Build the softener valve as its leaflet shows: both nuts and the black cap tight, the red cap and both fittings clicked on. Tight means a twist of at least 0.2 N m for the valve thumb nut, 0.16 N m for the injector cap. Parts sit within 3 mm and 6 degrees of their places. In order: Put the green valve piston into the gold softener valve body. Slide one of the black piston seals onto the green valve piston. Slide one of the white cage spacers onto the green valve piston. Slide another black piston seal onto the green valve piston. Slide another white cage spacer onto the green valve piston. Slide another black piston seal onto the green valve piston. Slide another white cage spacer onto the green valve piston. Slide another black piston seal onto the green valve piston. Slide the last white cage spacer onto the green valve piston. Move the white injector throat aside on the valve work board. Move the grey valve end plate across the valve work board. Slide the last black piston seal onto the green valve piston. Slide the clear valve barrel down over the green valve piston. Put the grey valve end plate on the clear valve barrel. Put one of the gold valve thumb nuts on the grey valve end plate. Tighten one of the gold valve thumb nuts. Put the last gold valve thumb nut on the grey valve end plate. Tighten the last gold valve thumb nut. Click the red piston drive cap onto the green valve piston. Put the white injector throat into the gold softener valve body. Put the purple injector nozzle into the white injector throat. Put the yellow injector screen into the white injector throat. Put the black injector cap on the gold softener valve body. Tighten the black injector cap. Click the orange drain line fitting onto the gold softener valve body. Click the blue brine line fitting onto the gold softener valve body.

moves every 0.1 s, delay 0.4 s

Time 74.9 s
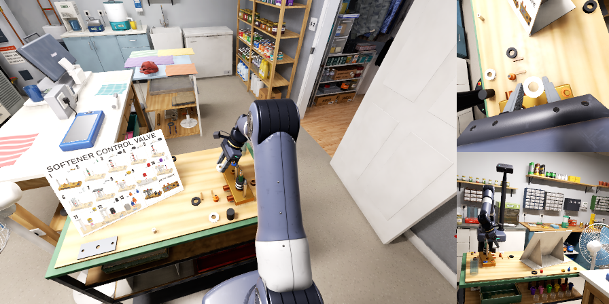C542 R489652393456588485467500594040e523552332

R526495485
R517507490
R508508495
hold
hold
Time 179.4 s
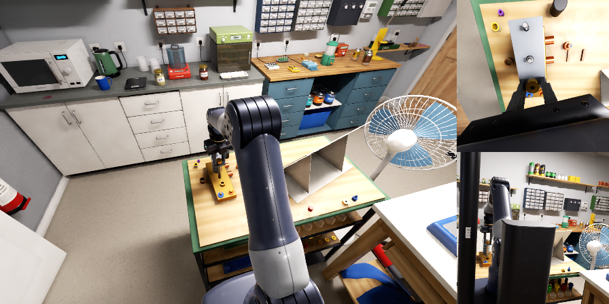C542 R485650398500600500586500550032e509550327

R501499499500448500500
R501499499500446500500
R501499499500445501500
R501499499500446501500
R501499499500446500500
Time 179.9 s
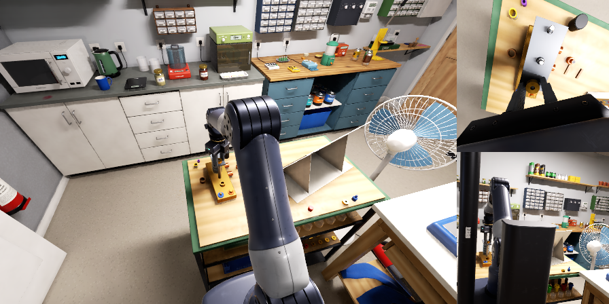C542 R485650398500600500544500590032e509550327

R501499499500445500500
R501500499500446500500
R501500499500447500500
R500499499500446500500
R500499499500446500500
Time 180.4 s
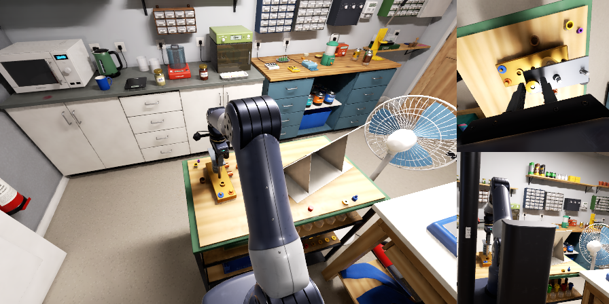C542 R485650398500600500445500583032e509550327

R501499499500445500500
R501499499500445500500
R501499499500446500500
R501499499500446500500
R501499499500446500500
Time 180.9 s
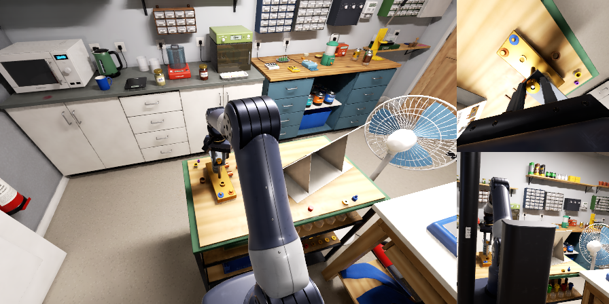C542 R485650398501600500400501496032e509550327

R501499499500446500500
R501499500500446500500
R501500500500446500500
R501500499500446500500
R500499499500446500500
